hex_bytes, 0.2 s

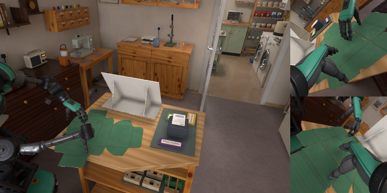R -308 769 806, -5 99 12, -36 -13 92, 96, tips 15 -12 123, 21 106 124, 4 106 125, -13 107 122, -28 104 102. L -407 731 963, 2 100 -1, -97 2 23, 96, tips 15 12 123, 21 -105 125, 4 -106 125, -13 -107 122, -27 -102 104. Base. Camera 791, 2 49 87, 100 -3 0

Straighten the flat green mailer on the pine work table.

8008008008008008000008008008008008008008008008008008008008008008005FD7647FC78580F777000800800800800800800800800800800800800800800800800800800
